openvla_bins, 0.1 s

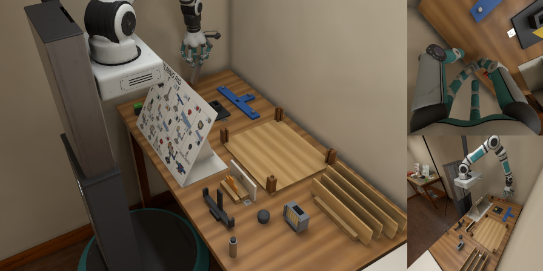R -29 -336 1760, 8 71 70, -87 39 -30, 64, tips 0 -46 147, 20 -4 152, 22 30 147, -22 30 147, -21 -4 151. Base. Camera 1024, -4 -77 -64

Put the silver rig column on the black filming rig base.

134 133 113 132 130 124 88 128 129 128 128 128 128 127 127 128 129 127 128 128 128 128 128 128 128
